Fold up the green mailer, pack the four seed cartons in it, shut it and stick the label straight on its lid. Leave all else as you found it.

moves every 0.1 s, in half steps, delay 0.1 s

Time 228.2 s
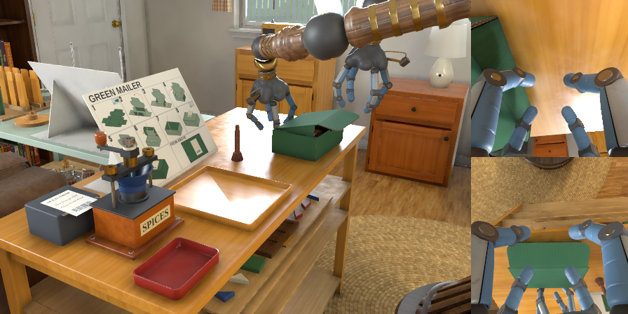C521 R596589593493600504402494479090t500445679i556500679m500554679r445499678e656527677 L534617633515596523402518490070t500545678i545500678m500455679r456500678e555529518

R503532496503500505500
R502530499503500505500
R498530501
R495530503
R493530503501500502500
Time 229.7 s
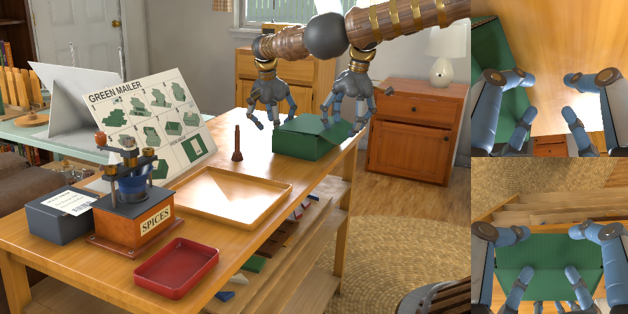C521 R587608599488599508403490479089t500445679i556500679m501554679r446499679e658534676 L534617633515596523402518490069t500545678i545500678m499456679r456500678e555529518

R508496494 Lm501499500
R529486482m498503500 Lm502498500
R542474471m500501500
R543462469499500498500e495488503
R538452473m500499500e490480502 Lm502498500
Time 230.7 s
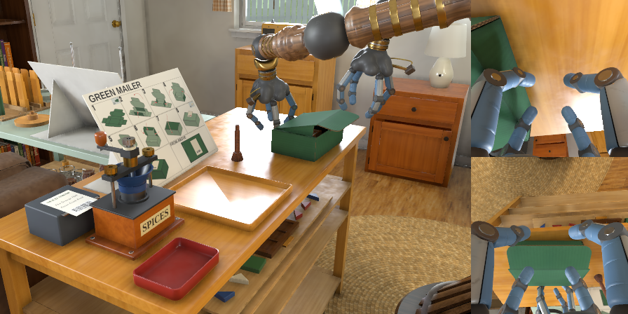C521 R597586592486599509403488479090t500445679i556500679m500555679r445500679e656524677 L534617633515596523402518490070t500545678i545500678m500455679r456500678e555529518

R437482539501500502500
R432492543502500504500
R433496545
R435496544504500503500
R449496533e493486499
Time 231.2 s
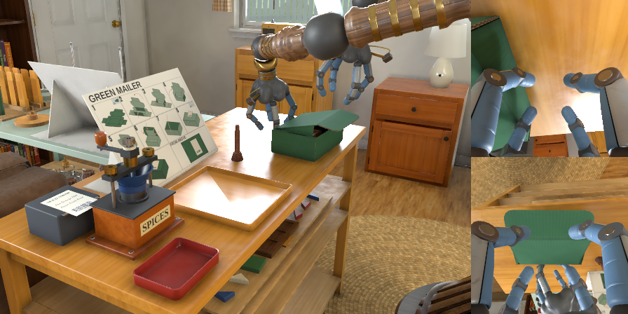C521 R580582604484598510403487479090t500445679i556500679m500555679r445500679e654520678 L534618633515596523402518490071t500545678i545500678m500455679r456500678e555529518

R477498513502500504500
Lm500500501
hold
hold
hold
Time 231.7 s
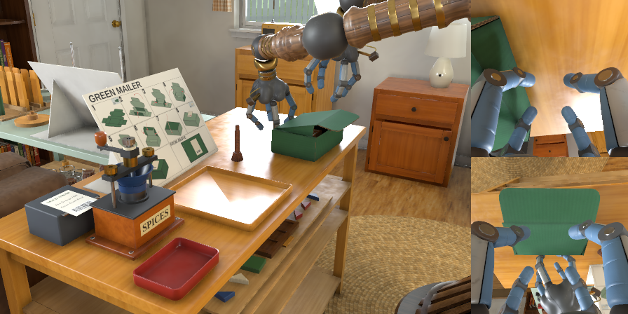C521 R575582607483598511403486479090t500445679i555500679m500555679r445500679e654518678 L534617633515596523402518490070t500545678i545500678m500455679r456500678e554529518

R535518475502500504500 Lm500500499
R568534452503502505500
R584540443505502506500e505530496
R585540442505500506500e501528493
R584540443504500505500e499536489
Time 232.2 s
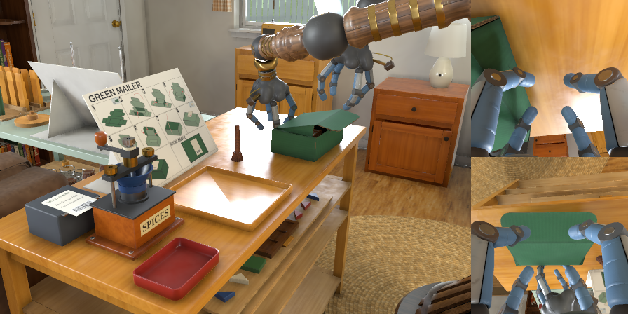C521 R588588598479597514404482479090t500445679i555500679m500555679r445500679e656525677 L534618633515596523402518490070t500545678i545500678m500456678r456500678e554529518

R582542444504500505500e495538485
R574550450504500505500e493540481
R560558458504500505500e493540481
R534568477504500505500e500536487
R506572495e510530493
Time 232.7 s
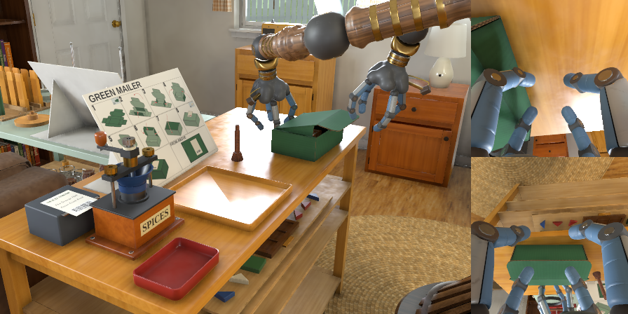C521 R607602586473595518405477478090t500445679i555500679m500555679r445500679e654536672 L534617632515596523402518490070t500545678i545500678m500455678r456500678e555530518

R485562510e513518500
R477546517499500498500e515506508
R476526516496500497500
R479508512
R478502515496500497500
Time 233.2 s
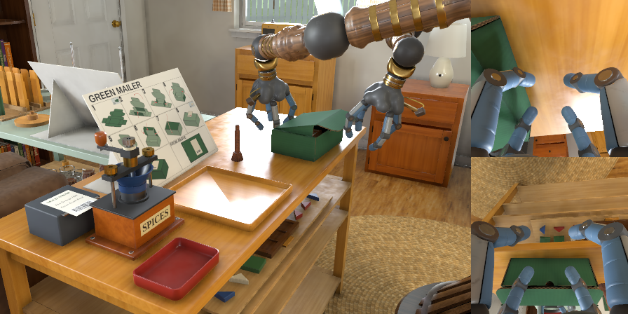C521 R603614589474595518405478478089t500445679i555500679m500554679r446499679e657538673 L534617633515596523402518490069t500545678i545500678m499456678r456500678e555529518

R476500516496500495500 Lm501499501
R475494516495500494500m499502500 Lm502498501
R475486516494500492500m498503500r499502500
R475484516494500492500 Li501498501m503497501
R475486516497500493500m498504500
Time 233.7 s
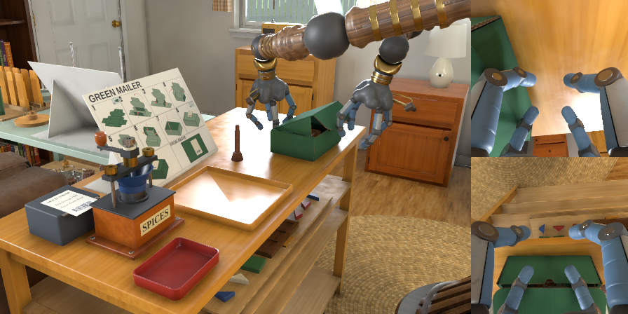C521 R597612592479597514404482479088t500445679i555500679m501552679r446499679e658535675 L533617633515596523402518491068t500545678i544501678m499457679r456500678e555529519

R473488517497500495500m497505500r498503500e496480506 Li501497501m503496501
R473488517496500495500
R474490515495500494500
R475492516495500494500 Lm503496501
R476494516497500495500
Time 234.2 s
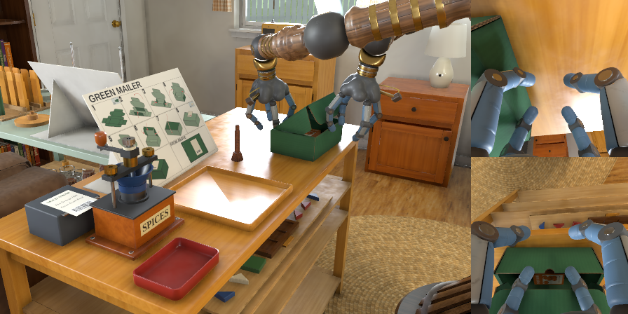C521 R590610597485598510403487479090t500445679i555500679m500555678r445501679e658532676 L533617633515596523402518490069t500545678i545500679m499456679r456500678e555529519

R478496515498500496500
R486496509m499502501 Lm503497500
R498496501 Li500499499
R518490487r498500500
R536480474r498500499e498496501
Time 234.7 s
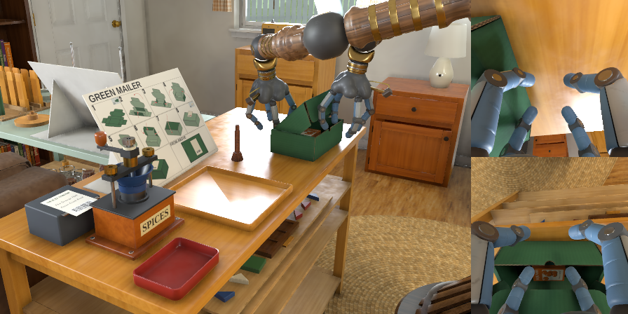C521 R587609599487599509403489480092t500445679i555500679m500556679r445501679e658531676 L533617633515596523402518490070t500545678i545499679m500455679r456500678e555529518

R544468471499500498500m499501500e496490502
R540458472498500496500m499500500r499499500e495484503
R535446475m500499500e492480502 Li500501500
R528436480m501498500e490476502
R512426492503500501500r501500501e486464504
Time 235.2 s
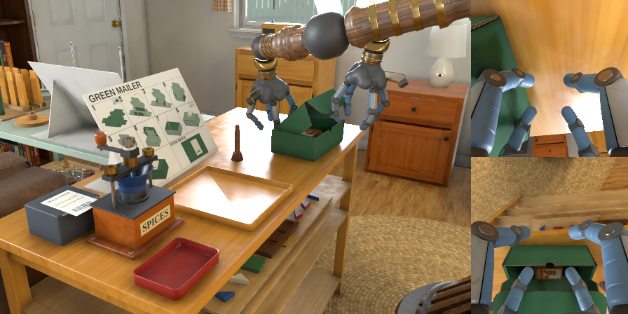C521 R597597592487599508403489480092t500445679i555500679m499556679r444500679e656527677 L534617633515596523402518490071t500545678i545499678m501454679r456500678e555529518

R489424505504500503500r501500500e485454505 Lm501499500
R464446522504500503500
R444474535502500504500r501500500 Lm500500501
R434490542502500504500
R435494544e496482500 Lm500501500
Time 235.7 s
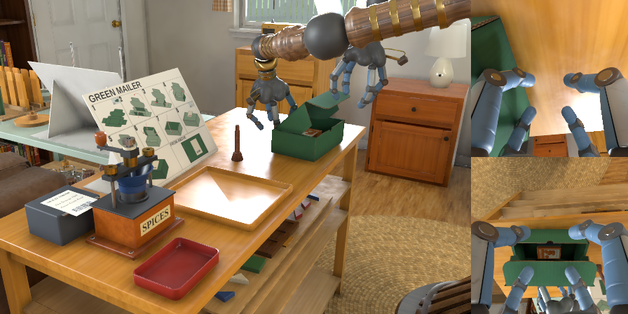C521 R589583598485598510403487480091t500445679i555500679m500555679r445500679e655519678 L534617633515596523402518490072t500545678i545500678m501453679r456500678e555530518

R434496542502500504500e496482502
R438496538 Lm499501499
R463498524502500504500
R490498507
hold
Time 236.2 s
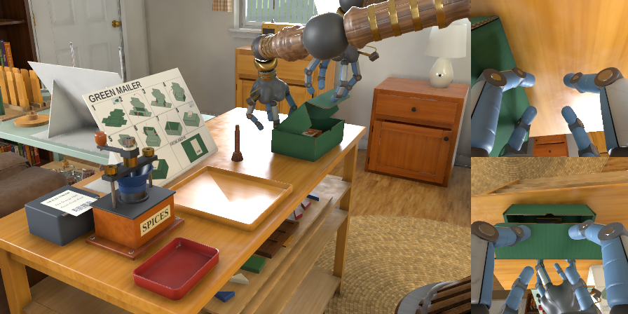C521 R574582608483598511403486479091t500445679i555500679m500555679r445500679e654516678 L534618633515596523402518490070t500545678i545500678m501455679r456500678e554529518

hold
hold
hold
R492510502491502486500
R486518507484502475500
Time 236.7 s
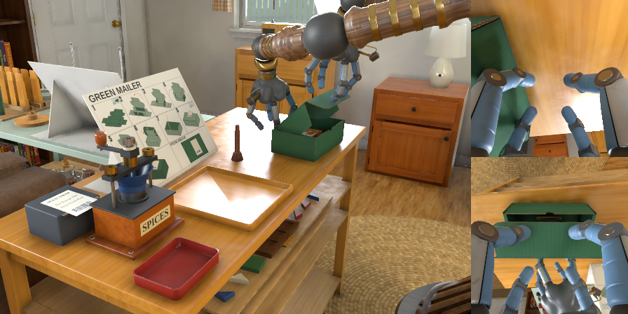C521 R575582607484598510403486479091t500445679i555500679m500555679r445500679e654516678 L534617633515596523402517490070t500545678i545500678m500455679r456500678e555529518

R484520508482502471500
R489520505485502478500
R497526499500502500500
R506532495514500520500i499501500e509504505
R503530496516500524500
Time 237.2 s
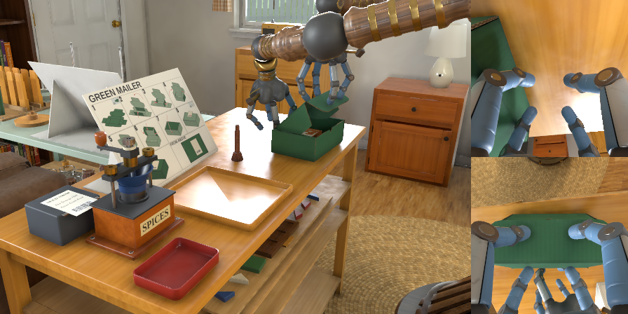C521 R572588609498600502402498482090t500445679i556499679m500555679r445500679e653520676 L533618633515596523402518490070t500545678i545500678m500455679r456500678e554529518

R492524506510500517500
R482524513505500506500i498502499
R480528514499500498500i497502499
R485532510
R491534504503500501500 Li501499501
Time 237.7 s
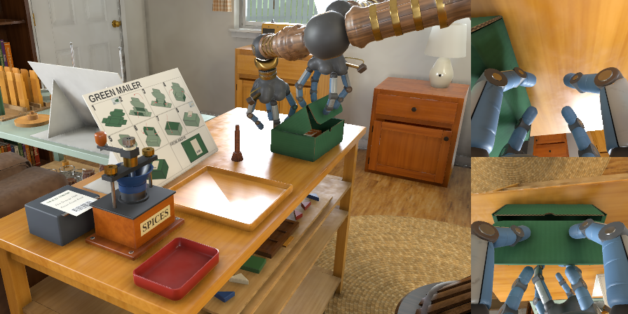C521 R569595611490599507402491481091t500445679i557499679m500555679r445500679e653523676 L534617632515596523402518491070t500545678i544501678m500455679r456500678e555529518

R503534496510500511500t500501500i496502500 Li502499501
R515532489514500520500e511512504
R522532485515500522500e511512504
R522528485511500519500i496502499 Li501499500
R515518489t500503500i496502499m503498499r501498500 Lm500500501
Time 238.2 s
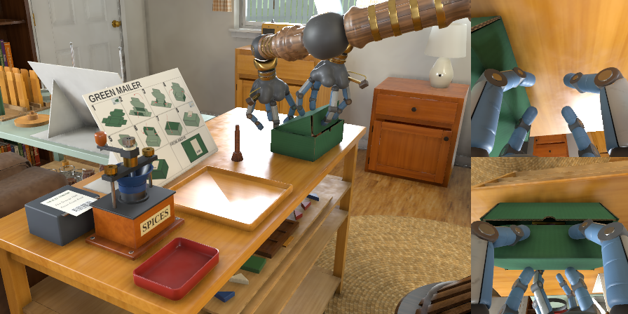C521 R570603610477596516404480480093t500444679i556499679m498557680r444502679e655526676 L534617633515596523402518491070t500545678i545500679m500455679r456500678e555529518

R508508494501500502500
Rt500503499m504496499r504496499 Li500499500
Rr504495499
Rt500499499i499502499m504498499r501494499
R507504492498500496500t500493499i505503499m504504499r495494499
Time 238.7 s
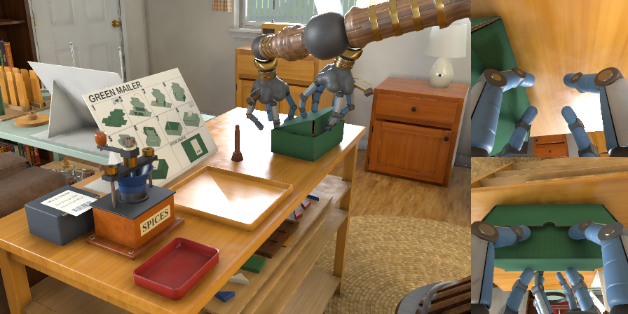C521 R571604609474595518405477480093t500444679i556500679m499557679r443502679e656527676 L534617633515596523402518491070t500545678i545499679m500455680r456500678e555529518

R513506490497500495500t500485499i513503499m505512499r487494499
R516506488496500495500t500481499i518503499m504517499r483495499 Li500501500
R516508488496500495500t500489500i513499500m502517499r484497499 Lm500500499
R515514489493500490500t500496501m501513500r488499500
R513520490491500486500t500501501i501498501r493499500
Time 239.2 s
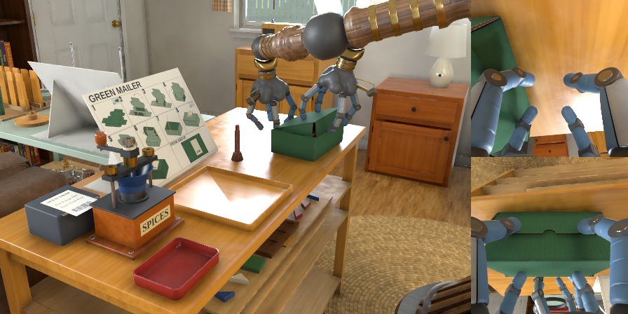C521 R575606607479597515404482480130t500426678i572501678m502576678r423498678e656529676 L534617633515596523402518491070t500545678i545500679m500455679r456500678e555529518

R511524490490500485500m500503501
R507524492491500486500m499500500r500500501
R504520494493500490500m500497501r503501501
R503512496m500495501r506502501e496502497
R504506498498500496500m500494501r508502501e497498499
